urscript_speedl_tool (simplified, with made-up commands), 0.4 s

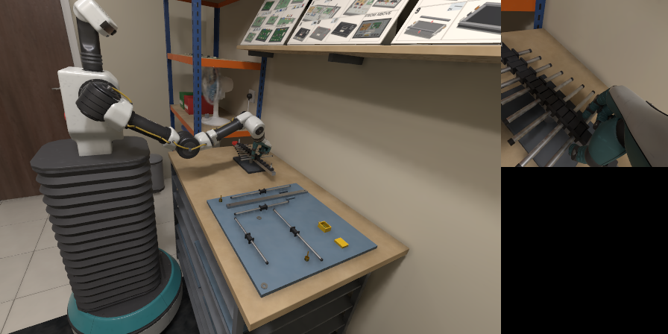R 76 461 1138, -14 98 14, 67 -1 75, 28, tips 15 17 125, 15 76 126, 7 43 72, -10 40 62, -22 40 57. Base. Camera 542, 4 42 91, 100 -9 0

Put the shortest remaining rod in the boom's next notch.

speedl(in_tool([-0.003, -0.005, -0.001, 0.00, 0.00, 0.00]), a=5)
rq_move(182)
set_thumb([0.000, 0.000, 0.000])
set_index([0.000, 0.000, 0.000])
set_middle([0.000, 0.000, 0.000])
set_ring([0.000, 0.003, 0.008])
set_little([0.000, -0.002, 0.004])
set_base([0.000, 0.000, 0.000])
